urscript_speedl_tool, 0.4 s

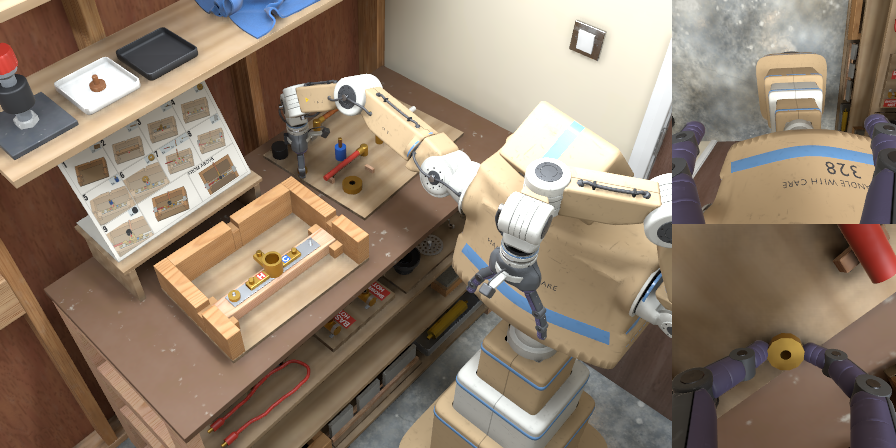R -159 1419 1520, 1 100 0, 9 0 -100, 24, tips 0 -19 146, 0 21 147. L 256 1051 748, 0 100 0, -72 0 70, 126, tips 0 75 146, 0 -74 147. Base. Camera 1446, -3 74 68, 100 4 0

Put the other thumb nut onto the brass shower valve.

speedl(in_tool([0.002, 0.057, -0.131, 0.00, 0.00, -0.34]), a=5) # right
rq_move(236) # right
set_thumb([0.000, 0.000, 0.000]) # right
set_index([0.000, 0.000, 0.000]) # right
speedl(in_tool([0.000, 0.000, 0.000, 0.00, 0.00, 0.00]), a=5) # left
rq_move(0) # left
set_thumb([0.000, 0.000, 0.000]) # left
set_index([0.000, 0.000, 0.000]) # left
set_base([0.000, 0.000, 0.000])
